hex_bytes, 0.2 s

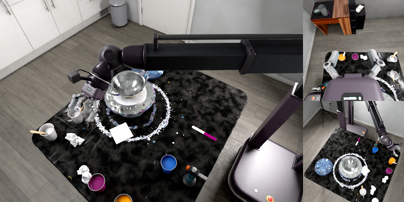R -213 499 338, -48 55 -68, -81 1 59, 70. Camera 1058, 0 79 62, 100 0 0

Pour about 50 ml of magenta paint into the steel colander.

7DC801819800800800009
